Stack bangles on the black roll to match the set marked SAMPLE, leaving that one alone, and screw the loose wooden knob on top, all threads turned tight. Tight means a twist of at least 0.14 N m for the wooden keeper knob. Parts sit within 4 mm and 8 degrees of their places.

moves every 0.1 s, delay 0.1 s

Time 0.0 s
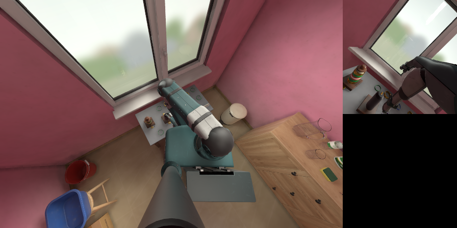C569 R500722322471588537452453574096t515488623i521606624m504606625e495625335

hold
Rm500498500
Ri498500500m500481499
Ri496500500m500456485
Ri495500500m501444462
Rm502458456
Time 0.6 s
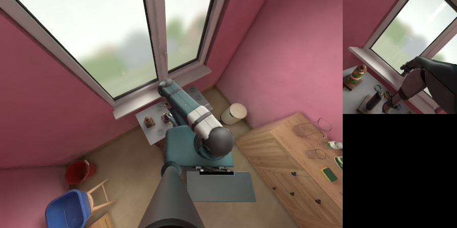C569 R500722322471588536452454574087t515488623i518605624m504574618e495625335

Ri498500500m502481468
hold
Rm501498493
Rt500501500i499499500m500500495
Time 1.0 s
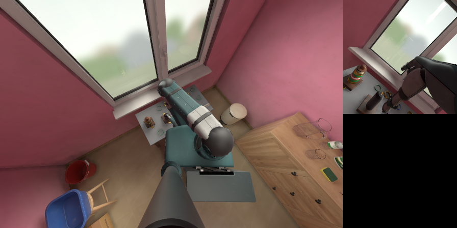C569 R500722322471588536452454574072t515488623i516605624m506544579e495625335

R500501504499502501500t500511501i499489501
R500503511496504502500t500514501
R500505520494508503500t500508501
R500507527492511505500t500505500i500496500
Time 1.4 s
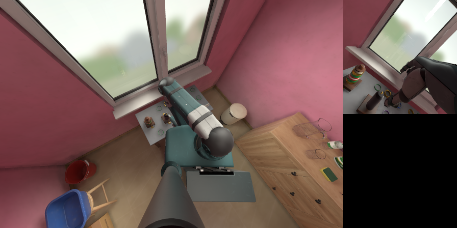C569 R500723325471589535456455578056t515499624i515595625m506544574e497624336

R500509531490513507500t500506501i501492501m500500499
R500509533490513508500t500501500i500497500m500499500
R500509534491513508500t500501500
R501509534491513509500i500502500
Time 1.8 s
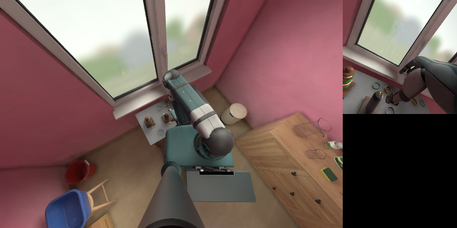C569 R499726338467590528476463590049t515503625i515589625m506543574e503617341

R501509533492513510500
R502510533492513511500i500501500m500501500
R502510533493513511500
R502510533494513511500
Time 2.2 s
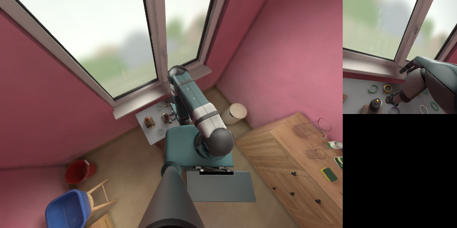C569 R499731351458587525499472596050t515503625i515591625m506543574e509613344

R502510533494513512500
R502510533495513512500
R502510533496512513500
R502511533497512513500
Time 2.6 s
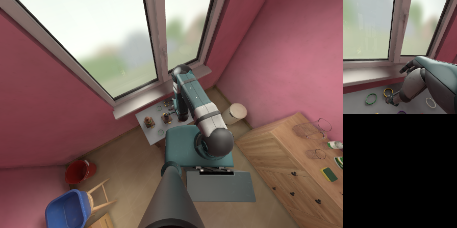C569 R499735365448581527521482596050t515503625i515592625m506544574e514614346

R502512533497512514500
R502511534498512514500
R502511534498511514500
R502511534499511514500
